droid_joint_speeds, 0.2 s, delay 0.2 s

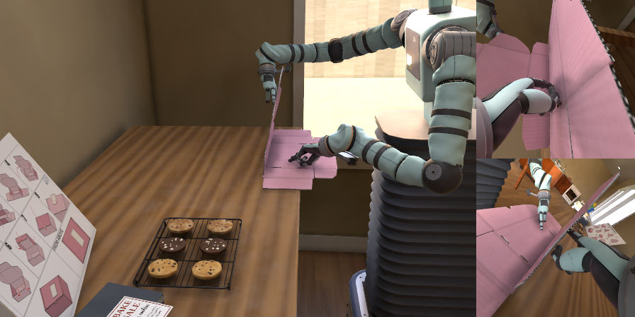R joints 58 49 -44 78 131 -87 -39, 529 -166 921, 0 10 -100, -3 99 10, 2, tips 28 66 80, 27 127 71, 4 33 53. L joints 9 31 -38 119 12 -51 2, 431 112 800, 61 15 -78, -48 85 -22, 0, tips 27 -66 79, 21 -96 101, 4 -34 54. Torso joints 255. Base. Camera 423 1488 1378, 13 -92 -37, -99 -12 -3

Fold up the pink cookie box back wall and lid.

[0.11, 0.05, -0.45, 0.54, -0.68, -0.01, 0.91, 1.00, 0.000, 0.000, 0.000, -0.032, -0.036, 0.043, 0.000, 0.000, 0.000, 0.00, 0.00, 0.00, 0.00, 0.00, 0.00, 0.00, 1.00, 0.000, 0.000, 0.000, 0.002, 0.012, 0.000, 0.000, 0.000, 0.000, 0.000, 0.000, 0.000, 0.00]
